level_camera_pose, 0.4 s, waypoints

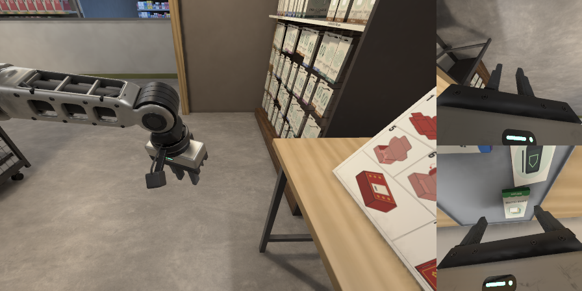R 781 328 120, 45 88 11, -25 0 97, 100. L -73 326 318, 10 97 24, -92 0 39, 30. Base. Camera 390, 0 59 81, 100 0 0
R695582280545588511475500597100 L482581330510597524408500539030 B500500500

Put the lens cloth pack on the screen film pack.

R697593282545588511475500597100
